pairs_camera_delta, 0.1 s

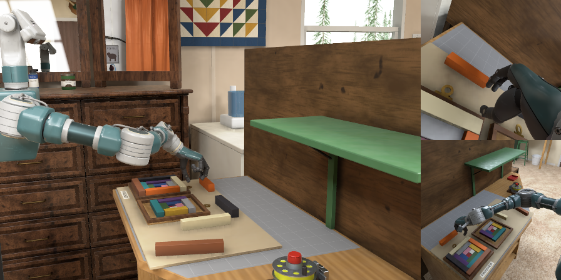R -59 144 1637, 13 97 22, 94 -19 28, 38, tips 15 21 125, 23 73 126, 6 73 125, -10 40 66, -21 39 60. Base. Camera 517, -1 -98 -19

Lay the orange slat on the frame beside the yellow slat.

position x=+26 y=-6 z=+44 rotation rx=-0.7 ry=+0.2 rz=+1.6 grip=-1 thumb thumb_x=+0 thumb_y=+0 thumb_z=+0 index index_x=+0 index_y=+0 index_z=+0 middle middle_x=+0 middle_y=+0 middle_z=+0 ring ring_x=+0 ring_y=+0 ring_z=+0 little little_x=-1 little_y=+0 little_z=-1
